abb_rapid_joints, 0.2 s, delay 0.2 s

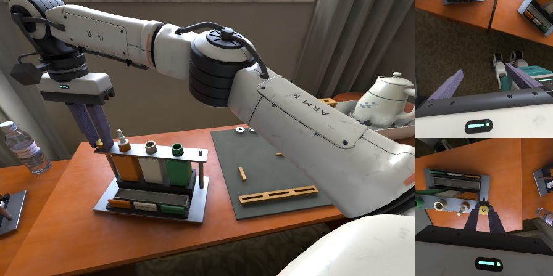R joints 105 -2 -92 39 -78 100 -95, 577 -25 154, -1 0 -100, 68 73 0, 26. L joints 6 137 33 100 -32 109 -147, 280 301 366, 0 0 -100, 0 -100 0, 128. Torso joints 210. Base. Head -34 37. Camera 142 -48 433, 66 -44 -61, -56 -83 0
T_ROB_R: MoveAbsJ [105.4,-2.2,-92.3,39.4,-77.7,100.3,-94.6], vmax, fine, tool0;
T_ROB_R: g_MoveTo 25.8;
T_ROB_L: MoveAbsJ [6.4,137.5,33.0,99.8,-32.1,109.0,-147.2], vmax, fine, tool0;
T_ROB_L: g_MoveTo 128.0;
Set_torso [210.1];
Set_base [0.0,0.0,0.0];
Set_head [-34.0,37.4];

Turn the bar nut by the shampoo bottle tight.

T_ROB_R: MoveAbsJ [106.1,-1.8,-94.1,40.3,-76.2,99.8,-38.9], vmax, fine, tool0;
T_ROB_R: g_MoveTo 17.7;
T_ROB_L: MoveAbsJ [6.5,137.5,33.0,99.8,-32.0,109.0,-147.1], vmax, fine, tool0;
Set_head [-33.9,37.3];
